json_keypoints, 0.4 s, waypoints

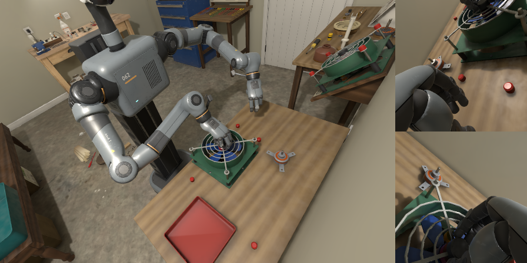R 468 18 116, 1 0 -100, 99 -13 1, 29, tips 17 23 124, 26 69 125, 6 69 125, -13 40 67. L 476 304 91, 1 1 -100, -60 80 1, 29, tips 17 -24 123, 26 -70 125, 6 -70 124, -13 -40 67. Base. Camera 773 -376 731, -51 47 -72, 80 57 -20
{"right": {"points": [467.5, 18.0, 235.9, 443.7, 21.4, 115.7, 492.8, 14.8, 116.0], "thumb": [16.8, 23.0, 123.6], "index": [25.5, 69.0, 124.6], "middle": [5.6, 69.0, 124.9], "ring": [-13.1, 40.3, 66.7]}, "left": {"points": [475.0, 302.5, 210.7, 460.8, 323.9, 90.9, 490.6, 284.5, 90.6], "thumb": [16.9, -23.9, 123.3], "index": [25.6, -70.0, 124.5], "middle": [5.6, -69.7, 124.3], "ring": [-13.1, -40.1, 67.0]}, "base": [0.0, 0.0, 0.000]}

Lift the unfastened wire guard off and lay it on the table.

{"right": {"points": [467.0, 18.3, 236.4, 453.2, 20.1, 116.2, 483.7, 15.8, 116.6], "thumb": [20.7, 56.9, 111.6], "index": [24.5, 53.6, 119.6], "middle": [5.6, 53.1, 118.4], "ring": [-13.1, 40.3, 63.7]}, "left": {"points": [474.9, 301.4, 211.3, 460.3, 323.2, 91.6, 489.7, 283.8, 91.0], "thumb": [17.0, -23.6, 123.3], "index": [25.8, -69.8, 124.3], "middle": [5.6, -69.8, 124.3], "ring": [-13.1, -40.1, 67.3]}, "base": [0.0, 0.0, -0.001]}
